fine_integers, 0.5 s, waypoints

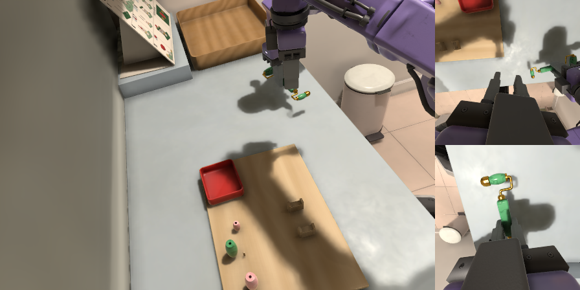R 495 -136 64, 0 0 -100, 84 55 0, 19. L 475 49 200, 0 0 -100, 7 -100 0, 31. Base. Camera 476 623 604, 23 -67 -71, -97 -15 -18
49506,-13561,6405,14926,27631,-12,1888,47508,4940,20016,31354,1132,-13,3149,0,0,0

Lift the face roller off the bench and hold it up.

49532,-13565,8850,14903,27628,-42,0,47497,4939,20028,31354,1135,-11,3149,18,0,-3
